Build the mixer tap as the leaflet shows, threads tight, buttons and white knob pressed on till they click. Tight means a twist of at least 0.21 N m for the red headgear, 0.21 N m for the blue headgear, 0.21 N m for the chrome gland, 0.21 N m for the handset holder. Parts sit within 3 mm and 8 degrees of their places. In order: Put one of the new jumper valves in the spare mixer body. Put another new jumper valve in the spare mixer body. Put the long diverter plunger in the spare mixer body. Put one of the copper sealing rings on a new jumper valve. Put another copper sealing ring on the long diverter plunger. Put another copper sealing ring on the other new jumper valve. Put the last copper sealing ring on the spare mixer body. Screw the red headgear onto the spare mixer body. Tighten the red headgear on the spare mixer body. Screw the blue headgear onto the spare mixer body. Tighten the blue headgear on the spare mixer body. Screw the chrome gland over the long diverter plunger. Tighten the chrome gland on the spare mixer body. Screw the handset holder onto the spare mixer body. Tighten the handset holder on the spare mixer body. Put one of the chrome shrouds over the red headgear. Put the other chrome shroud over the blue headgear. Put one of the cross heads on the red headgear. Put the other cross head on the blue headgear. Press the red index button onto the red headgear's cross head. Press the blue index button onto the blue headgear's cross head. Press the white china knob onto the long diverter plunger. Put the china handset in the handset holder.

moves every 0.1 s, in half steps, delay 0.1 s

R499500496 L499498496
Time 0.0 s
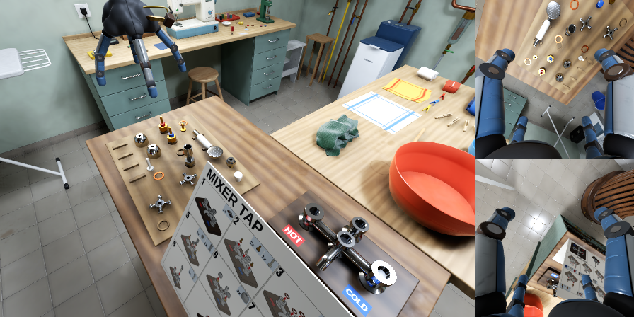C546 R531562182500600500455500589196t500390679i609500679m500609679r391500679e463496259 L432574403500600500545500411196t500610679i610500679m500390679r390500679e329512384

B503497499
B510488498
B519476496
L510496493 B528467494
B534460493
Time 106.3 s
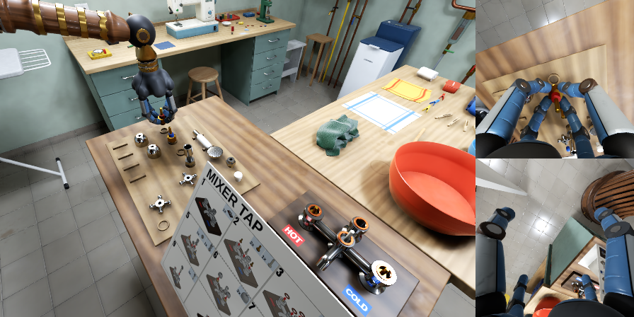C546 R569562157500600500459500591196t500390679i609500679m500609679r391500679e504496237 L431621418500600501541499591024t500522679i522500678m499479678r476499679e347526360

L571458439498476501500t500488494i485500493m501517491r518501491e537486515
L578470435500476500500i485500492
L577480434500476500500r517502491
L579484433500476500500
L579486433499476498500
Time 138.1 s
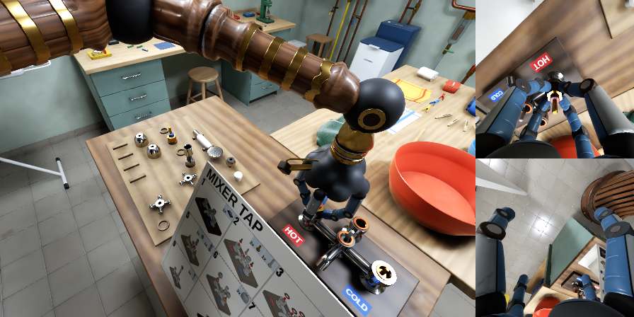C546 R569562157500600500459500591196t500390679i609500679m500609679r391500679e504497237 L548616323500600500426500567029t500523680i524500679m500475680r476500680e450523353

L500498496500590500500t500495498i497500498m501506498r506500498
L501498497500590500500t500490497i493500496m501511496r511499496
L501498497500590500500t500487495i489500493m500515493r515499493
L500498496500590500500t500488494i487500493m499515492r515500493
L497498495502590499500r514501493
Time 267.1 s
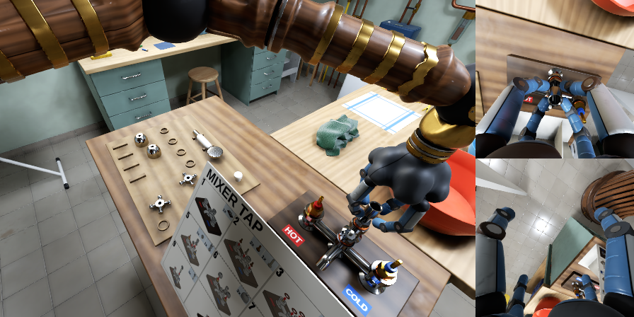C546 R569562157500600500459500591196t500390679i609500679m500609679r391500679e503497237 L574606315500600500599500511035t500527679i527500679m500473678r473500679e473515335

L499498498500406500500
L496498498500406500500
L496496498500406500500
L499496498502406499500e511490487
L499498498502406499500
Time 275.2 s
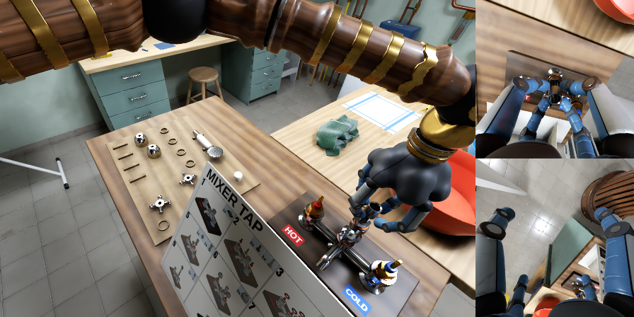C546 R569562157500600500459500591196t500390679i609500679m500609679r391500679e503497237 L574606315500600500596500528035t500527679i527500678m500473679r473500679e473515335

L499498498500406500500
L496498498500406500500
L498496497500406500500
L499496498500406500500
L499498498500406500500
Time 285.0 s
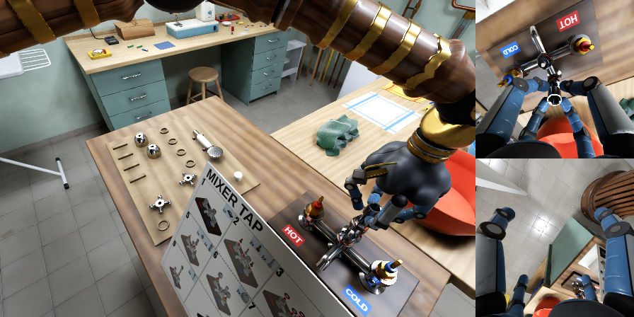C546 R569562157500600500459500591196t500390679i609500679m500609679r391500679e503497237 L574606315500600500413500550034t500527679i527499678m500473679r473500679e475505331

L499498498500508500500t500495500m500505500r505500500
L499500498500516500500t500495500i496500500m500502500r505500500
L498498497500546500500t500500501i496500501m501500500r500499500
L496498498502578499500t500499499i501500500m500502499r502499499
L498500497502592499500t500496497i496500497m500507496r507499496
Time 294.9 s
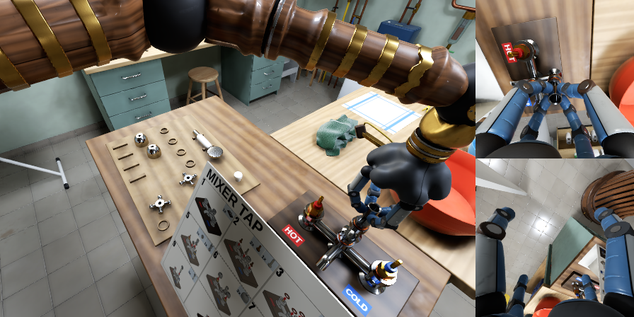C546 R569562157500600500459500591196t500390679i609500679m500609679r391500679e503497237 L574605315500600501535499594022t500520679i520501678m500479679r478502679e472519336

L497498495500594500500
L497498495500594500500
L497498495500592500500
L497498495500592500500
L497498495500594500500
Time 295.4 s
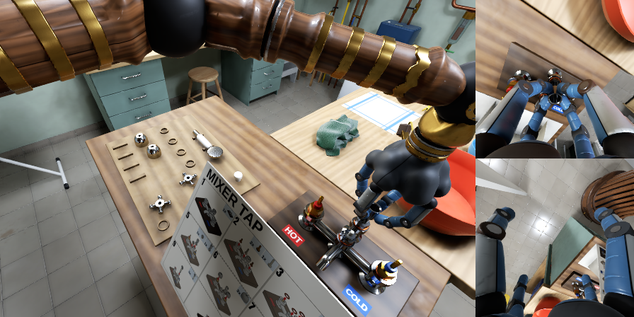C546 R569562157500600500459500591196t500390679i609500679m500609679r391500679e503497237 L574605315501600500595499530022t500520679i520501678m500479679r479502679e471521337

L494498494500594500500
L494498494500592500500
L495498496500592500500m496523487
L495498496500586500500
L495498496500572500500
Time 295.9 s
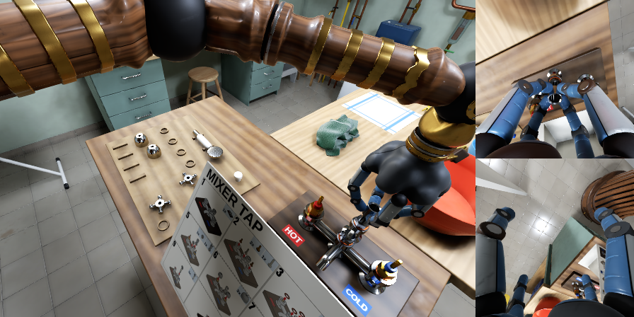C546 R569562157500600500459500591196t500390679i609500679m500609679r391500679e503497237 L574605315501600499583499444022t500520679i520501678m500479679r479502679e471522337

L495498496500562500500
L495496496500558500500
L494498497500558500500
L494498497500560500500
L494498497501560502500
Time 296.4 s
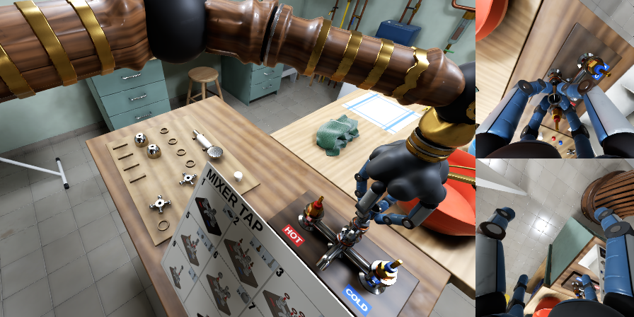C546 R569562157500600500459500591196t500390679i609500679m500609679r391500679e503497237 L574605315501600499541499409022t500520679i520501678m500479679r479502679e471523337

L494498497501558502500
L494498497500558500500
L494498497500560500500i478502487r525494485
L495496499500550500500i478505487m501524486r525492485
L495496499500534500500i478508487m503524487r524490486
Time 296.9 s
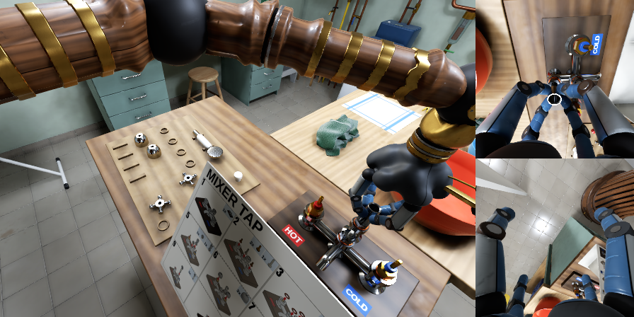C546 R569562157500600500459500591196t500390679i609500679m500609679r391500679e503497237 L574605315500600500480500402021t500519678i520495678m495479679r480505679e472523337

L495498499500522500500
L496496500500520500500i478510487m505524487r524489486
L496496500500520500500
L495498499500520500500i478512486m506524486r524487485
L497498499500494500500
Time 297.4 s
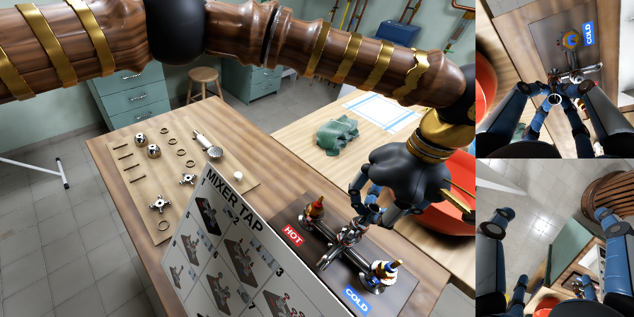C546 R569562157500600500459500591196t500390679i609500679m500609679r391500679e503497237 L574605315501600500458500409021t500519678i519495678m495479679r480505679e471524337

Li478513486m508524486r524486485
hold
Li477513486r524486485
hold
L498498497500504500500
L498498497500514500500
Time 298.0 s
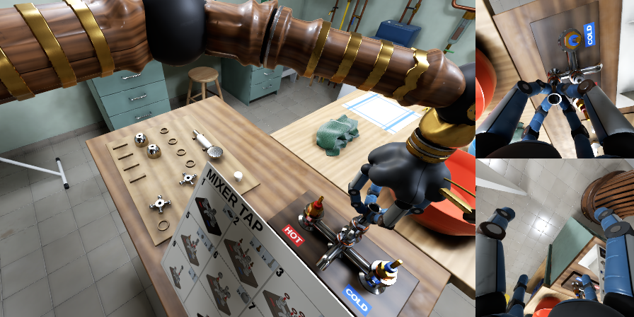C546 R569562157500600500459500591196t500390679i609500679m500609679r391500679e503497237 L574605315500600500463500407021t500519678i520498678m496479679r480501679e471524337

L498498497500520500500t499485491i477513486m508524486
L499498498500522500500
L499498498500522500500
L498498497500522500500
L498498497500520500500t499484491m510524486
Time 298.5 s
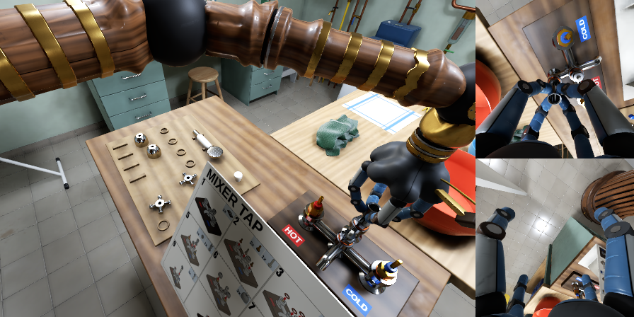C546 R569562157500600500459500591196t500390679i609500679m500609679r391500679e503497237 L574605315500600500448500415021t500519678i520499678m496479679r480501679e472524337

L499498498500494500500
hold
hold
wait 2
L498498497500500500500t499490495i486504492m504515492r515496492
L498498497500498500500t500498499i497501499m501503499r503499499
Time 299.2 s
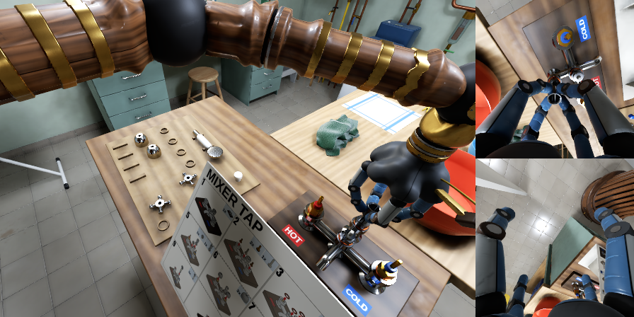C546 R569562157500600500459500591196t500390679i609500679m500609679r391500679e503497237 L574605315500600500449500414021t500519678i520500679m497479679r480500679e472524337

L499498498500498500500t500501500i501500500m500499500r499500500
L499496498500498500500t500501500i501501500m500499500r499499500
L498484497t500502499i502501499m501498499r499499499
L495468499t500502499i502501499m501498499r498499499
L476460510500498500500t500507500i507500500m502493499r493500499
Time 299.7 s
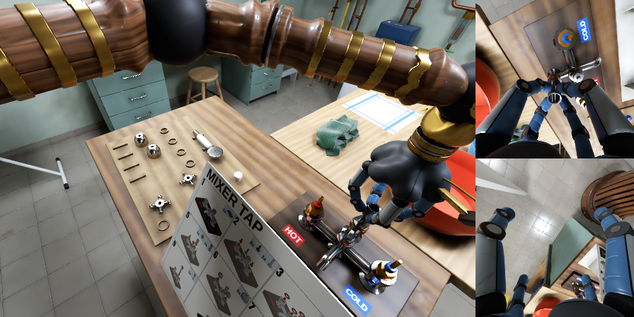C546 R569562157500600500459500591196t500390679i609500679m500609679r391500679e503497237 L574604315500600499452499412026t500522679i522500679m497476679r477501680e472523337

L450462522500496500500t500512501i512500501m502488500r487500500
L425476535500494500500t500514500i515500499m502487500r486500500
L410492544500492500500t500510500
L403504548500490500500i505500500
L403510548499488503500
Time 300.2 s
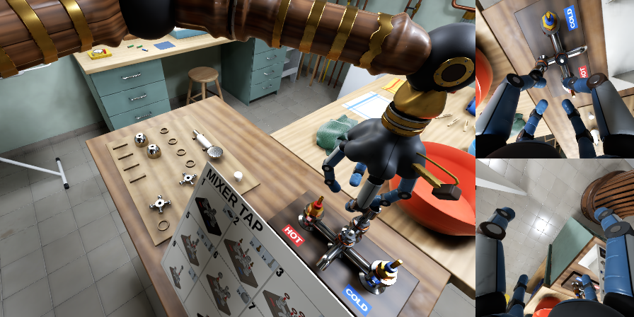C546 R569562157500600500459500591196t500390679i609500679m500609679r391500679e503497237 L559597322501600500456501410054t500537678i539500678m499463678r463500679e457518348

L405512547499488503500i499500500
L405512544498490501500
L404514545498490501500i499500500
L404514545499490503500
L405512544499490503500
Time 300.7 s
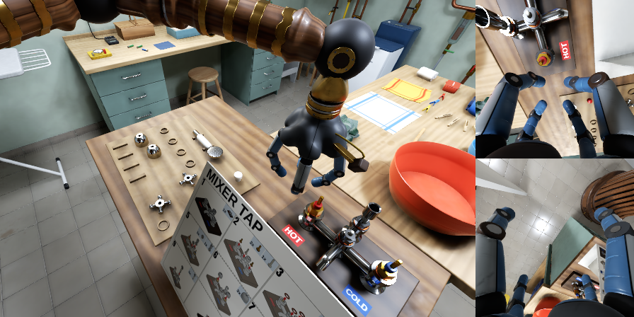C546 R569562157500600500459500591196t500390679i609500679m500609679r391500679e504497237 L533601335501600500465500406058t500539679i539500679m500462679r462500679e431517362

L405512544499490503500
L404514545499490503500
L405514544500490500500
L405514544500490500500
L405512544499490503500
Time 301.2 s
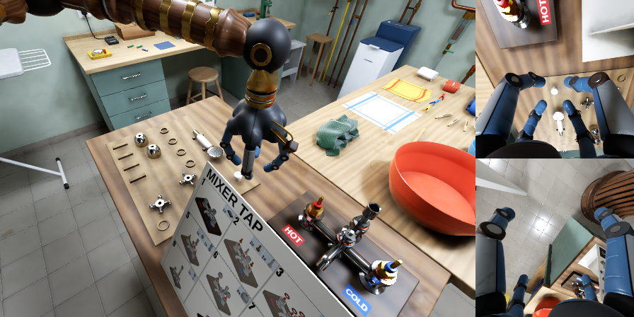C546 R569562157500600500459500591196t500390679i609500679m500609679r391500679e504497237 L506605349501600500474500403058t500539679i539500679m500462679r461500679e404517368

L405512544499490503500e412508501
L405514544501490502500e415512497
L405514544501490502500
L405512544500490500500
L405512544500488500500
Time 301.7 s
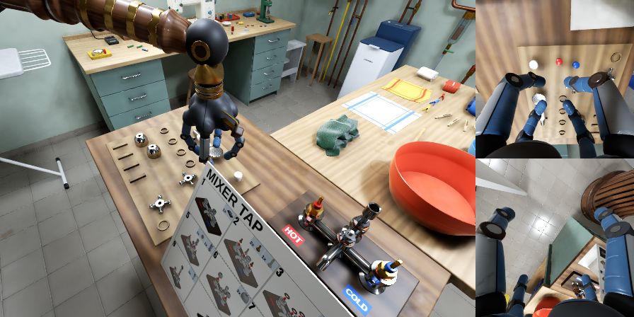C546 R569562157500600500459500591196t500390679i609500679m500609679r391500679e504497237 L480609362500600500484500401058t500539679i539500679m500462679r461500679e377519368

L405512544501488502500
L405514544501490502500
L405514544500490500500
L407512543500490500500
L407514543501490502500
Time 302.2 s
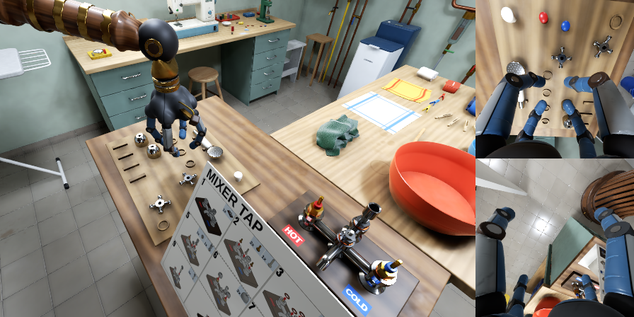C546 R569562157500600500459500591196t500390679i609500679m500609679r391500679e504497237 L453614375501600500494500400058t500539679i539500679m500462679r461500679e352519361

L412516540501490502500e442510472
L422516537500490500500e450516474
L436516529500490500500
L452518521501490502500
L476522510
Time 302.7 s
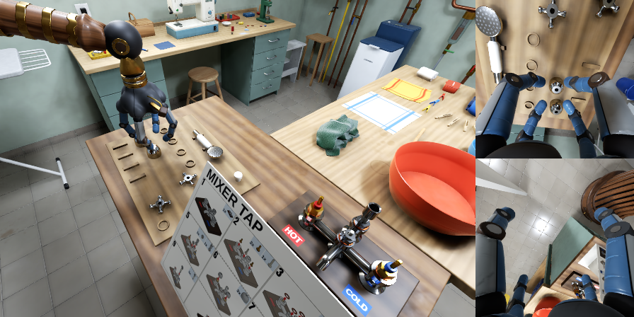C546 R569562157500600500459500591196t500390679i609500679m500609679r391500679e504497237 L431619387501600500504500400058t500539679i539500679m500462679r461500679e335521353

L492522502
L499512498
hold
hold
L503508494500498500500
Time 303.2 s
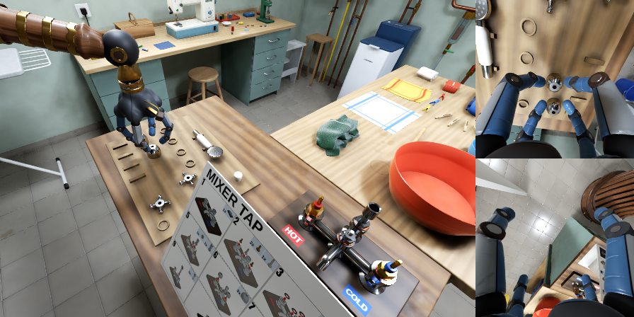C546 R569562157500600500459500591196t500390679i609500679m500609679r391500679e504497237 L428623388500600500506500400058t500539679i539500679m500462679r461500679e333523352

L507520491
L506530494
L502536496
L501532497
L499526498
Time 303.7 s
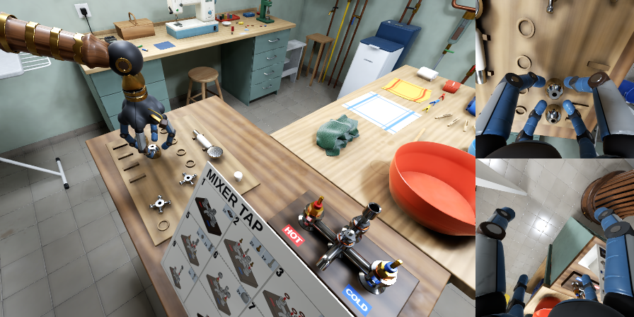C546 R569562157500600500459500591196t500390679i609500679m500609679r391500679e504497237 L429630388500600500507500400058t500539679i539500679m500462679r461500679e335527353

L498518497
L498510497
L499504498
hold
hold
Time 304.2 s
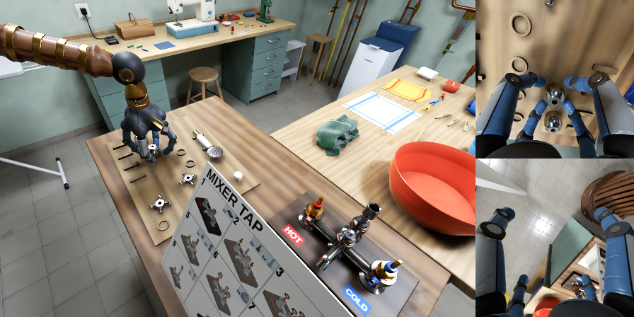C546 R569562157500600500459500591196t500390679i609500679m500609679r391500679e504497237 L429635388500600500507500400058t500539679i539500679m500462679r461500679e336530354

hold
L498498497500498500500t500496500i495500500m500504500r505500500
hold
Lt500496500i495500500m500504500
L499496498500502500500t500496500i495500500m500504500r505500500
L501496497500500500500t500496500i495500500m500504500r505500500
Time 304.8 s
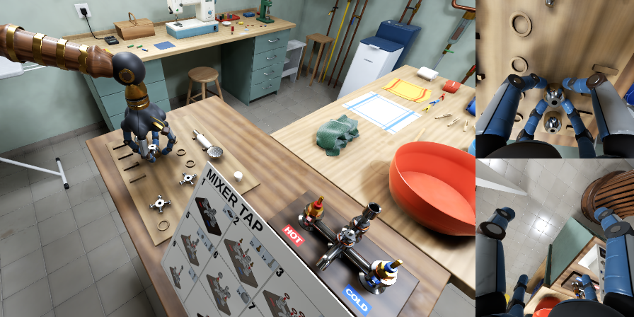C546 R569562157500600500459500591196t500390679i609500679m500609679r391500679e504497237 L429635388500600500508500400050t500535679i534500679m500465679r466500679e336530354

Lt500496500i495500500m500505500r505500500
Lt500496500i495500500m500505500r505500500
L498496497502502499500t500496500i500500499m501500500r500499500
L498484497502504499500t500499500i497500499m500503499r504499499
L501468497500504500500t500497498i492500496m500508496r508500496
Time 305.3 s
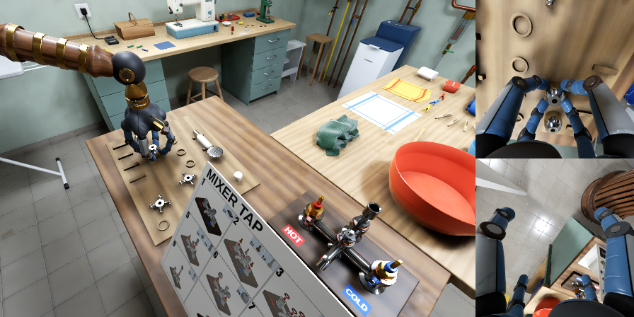C546 R569562157500600500459500591196t500390679i609500679m500609679r391500679e504497237 L429635388500600500508500400042t500530679i531500680m500468680r469500680e336530354

L517454490500506500500t500494496i487500494m500513494r513500494e511482507
L538446478500510500500e523482515
L560448464500512500500t500493497i487499495m499512495r513500495
L577456457500512500500r513500494
L587466451500512500500
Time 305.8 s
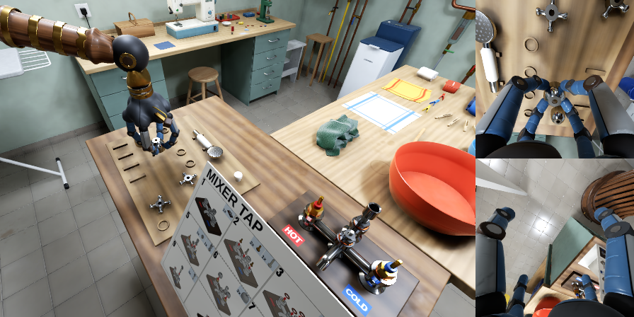C546 R569562157500600500459500591196t500390679i609500679m500609679r391500679e504497237 L437623383501600500500500400040t500529678i530501679m500469678r470500679e339524356

L589468450500512500500
L586470449498512501500
L588472448500512500500
L591474449500512500500
L590474447499512498500
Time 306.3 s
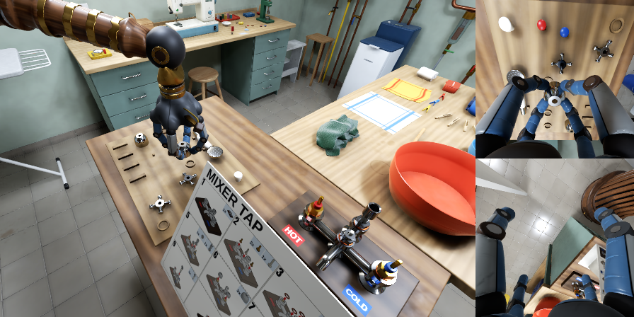C546 R569562157500600500459500591196t500390679i609500679m500609679r391500679e504497237 L462615370500600500488500401040t500529678i530501679m500470678r470500679e360520364

L588474448499512498500e585504517
L589474450500512500500e593506515
L589474450500512500500
L589472450501512497500
L588474448501512497500
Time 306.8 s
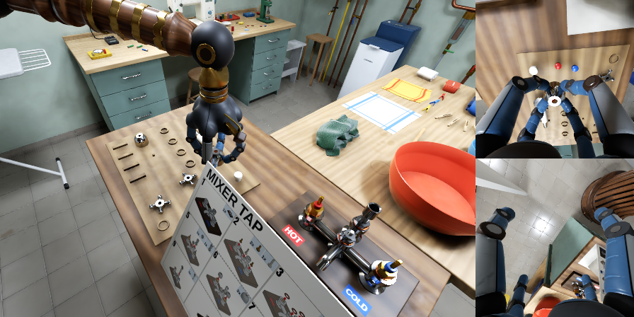C546 R569562157500600500459500591196t500390679i609500679m500609679r391500679e504497237 L487608356499600500477500403040t500529678i530501679m500470678r470500679e385519369

L588472448500512500500
L589472450500512500500
L591474449501512497500i487498494
L588474448501512497500
L588474448500512500500
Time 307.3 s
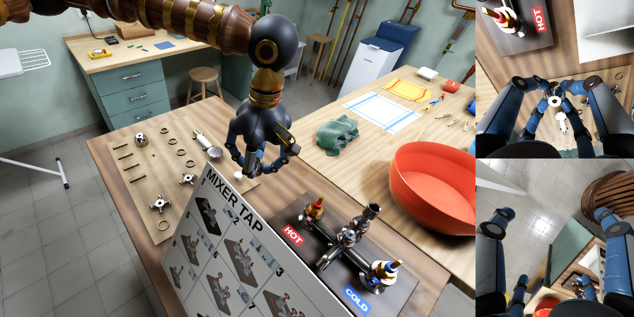C546 R569562157500600500459500591196t500390679i609500679m500609679r391500679e504497237 L513602343500600500465500406040t500529678i530501679m500470678r470500679e412517367

L589474450500512500500
L588476448501512497500
L581480452501510497500
L574484456501512497500
L562490463502512499500
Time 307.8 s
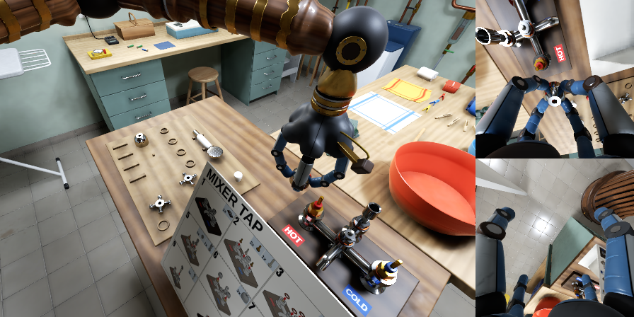C546 R569562157500600500459500591196t500390679i609500679m500609679r391500679e504497237 L537596329500600500455499411040t500529678i529500679m500469678r470500679e437515359

L545498471502510499500
L525510483501506497500
L507518491
L497512499
hold
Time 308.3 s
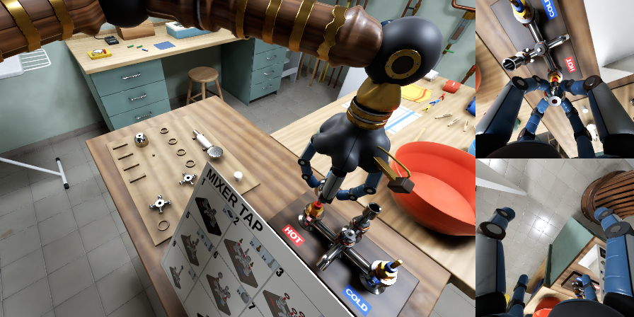C546 R569562157500600500459500591196t500390679i609500679m500609679r391500679e503497237 L548597323500600500449500414040t500529678i529500679m500469678r470500679e448517354

hold
hold
L499506494
L500518493
L499526494
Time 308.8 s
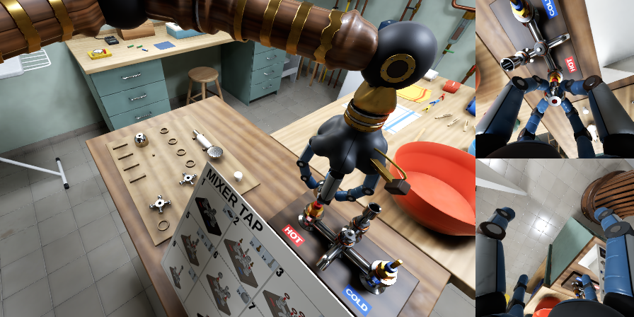C546 R569562157500600500459500591196t500390679i609500679m500609679r391500679e504497237 L548599323501600500449500414040t500529678i529500679m500469678r470500679e448517354

L498530497
L498534497
L498536497
L499532498500500500500
L500528496
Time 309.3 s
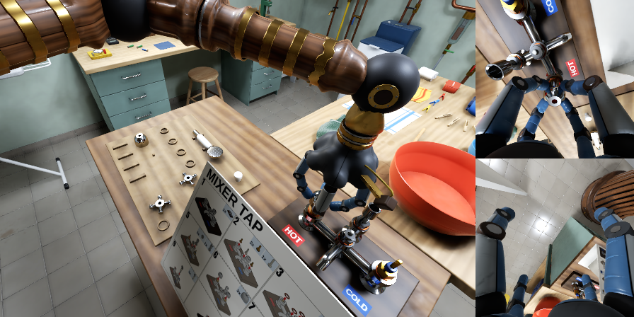C546 R569562157500600500459500591196t500390679i609500679m500609679r391500679e503497237 L548608323500600500449500414040t500529678i529500679m500469678r470500679e449522354

L498524497
L498520497
L499514498
L498508497
L498502497
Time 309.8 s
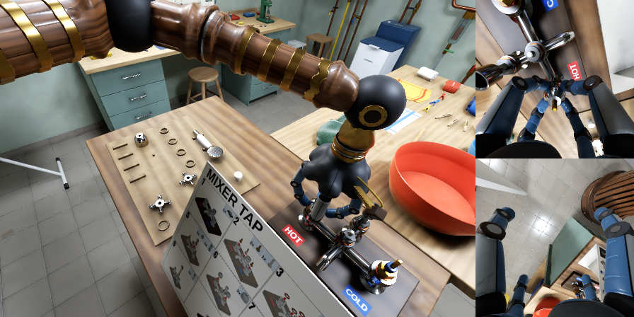C546 R569562157500600500459500591196t500390679i609500679m500609679r391500679e503497237 L548615323500600500449500414040t500529678i529500679m500469678r470500679e449526354

hold
hold
Lt500496498i493499497m499506498r506500497
Lt500499500i499500500m500501500r501500500
L500494496t500501500i501500500m500499500r499500500
L500492496t500502500i502500500m500499500r499500500
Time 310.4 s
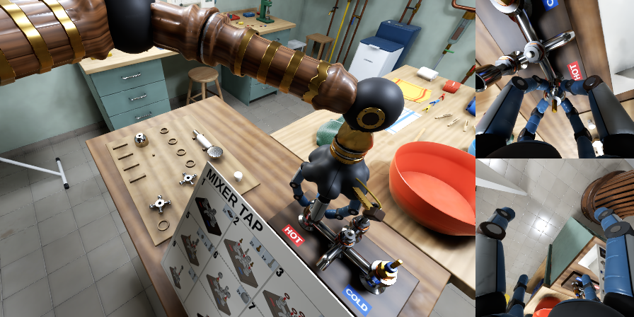C546 R569562157500600500459500591196t500390679i609500679m500609679r391500679e503497237 L548616323500600500449500414041t500529678i530500679m499469679r469500679e449527354

L499480498t500502499i502500499m500498499r498500499
L497464499t500503500i503500500m500498500r498500500
L492446502501498502500t500507500i507500500m500494500r493500500
L482434508501494502500
L455438522500488500500
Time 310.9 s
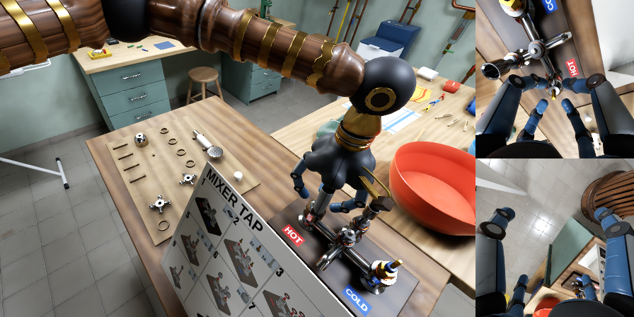C546 R569562157500600500459500591196t500390679i609500679m500609679r391500679e503497237 L547606323500600500450500414052t500536678i536500679m500464679r464500679e449522354

L429450537500484500500e435482531
L413466549498482501500
L409480551498482501500
L408490552499482503500
L408494550499482503500
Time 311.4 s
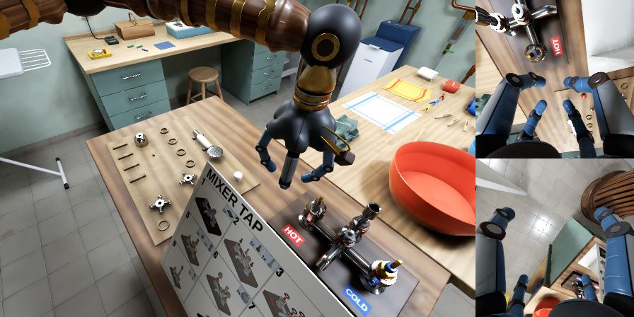C546 R569562157500600500459500591196t500390679i609500679m500609679r391500679e503497237 L526596336501600500464500407057t500538678i538500679m500462679r461500679e428515363

L408496550500480500500
L408496552500480500500
L406498553499482503500
L407500551499482503500
L408504550501482502500
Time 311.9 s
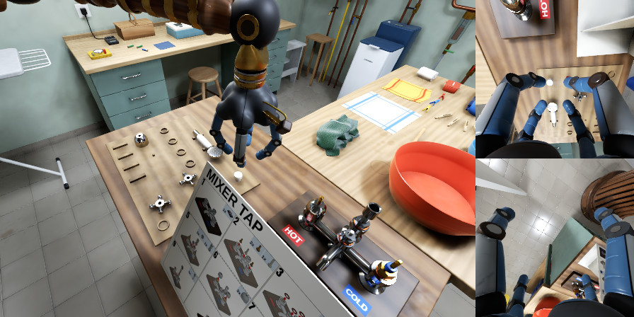C546 R569562157500600500459500591196t500390679i609500679m500609679r391500679e504497237 L500596351501600500481500402057t500538678i539500679m500462679r461500679e400513368

L409506551501482502500
L409508551499480503500
L408512550498480501500
L408514550500482500500
L408516550501482502500
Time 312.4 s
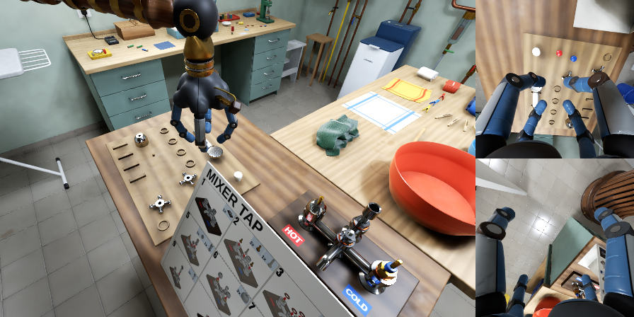C546 R569562157500600500459500591196t500390679i609500679m500609679r391500679e504497237 L475599366501600500500500400057t500538678i539500679m500462679r461500679e373513367

L408518550501482502500
L411522550501482502500
L411524550500482500500
L410524548500482500500e435524476
L410526549501480502500e438522474
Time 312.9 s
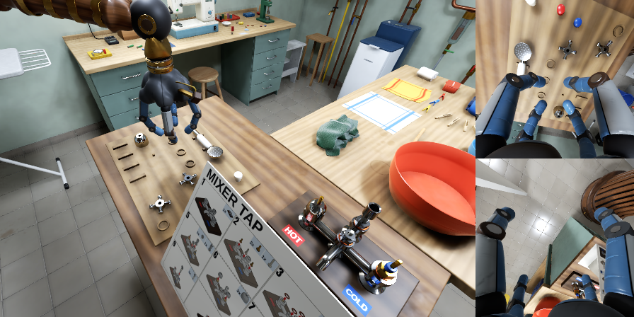C546 R569562157500600500459500591196t500390679i609500679m500609679r391500679e504497237 L452605379500600499516499401057t500538678i539500679m500462679r461500679e351515361

L410528548501480502500
L411526550501482502500
L415524548502482499500
L419526543502482499500
L426526539501482502500
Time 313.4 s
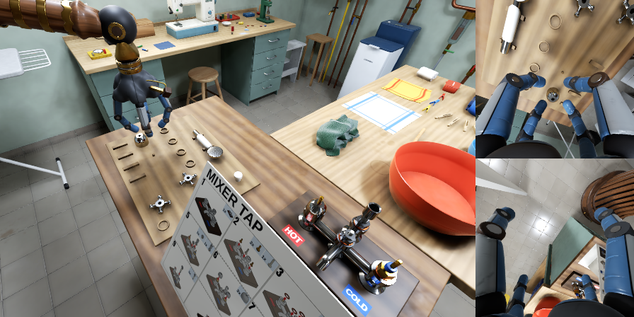C546 R569562157500600500459500591196t500390679i609500679m500609679r391500679e504498237 L428613394501600499534499406057t500538678i539500679m500462679r461500679e334520352

L441526530501480502500
L458526523501482502500
L477524512501490502500
L492522502503496501500
L498512497
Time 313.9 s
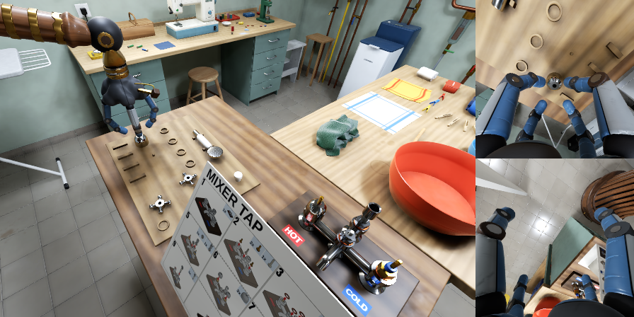C546 R569562157500600500459500591196t500390679i609500679m500609679r391500679e504498237 L413621402500600499548500412057t500538678i539500679m500462679r461500679e328524348

L500502496500500500500
hold
hold
L498508497
L500522496
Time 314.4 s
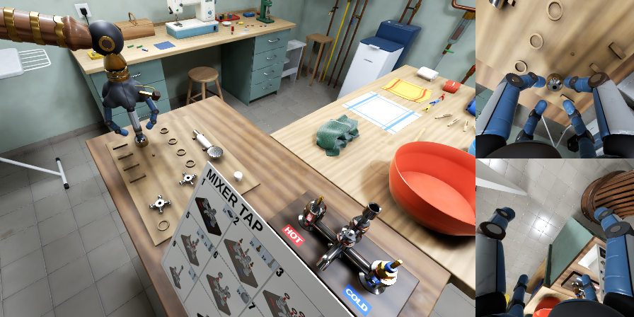C546 R569562157500600500459500591196t500390679i609500679m500609679r391500679e504498237 L413623402500600500548500412057t500538678i539500679m500462679r461500679e328525348

L501532497
L499536498502500499500
L499534498
L498528497
L498518497
